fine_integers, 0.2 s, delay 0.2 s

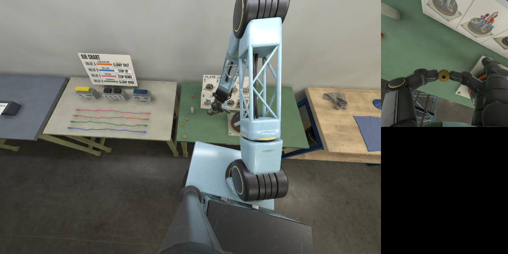R 548 134 118, 0 1 -100, 53 -85 0, 21, tips 0 -24 157, 30 95 177, 0 19 160, -30 108 170. Camera -4 217 1072, 37 9 -92, 23 -97 0
54754,13418,11765,-30164,-8570,-104,2060,0,-2444,15747,3035,9463,17670,0,1946,15971,-3034,10826,17015

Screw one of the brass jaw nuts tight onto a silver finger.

57885,3826,13882,-30193,-8429,32,566,0,-1988,15594,3034,9515,17609,0,1101,15537,-3034,10841,17013
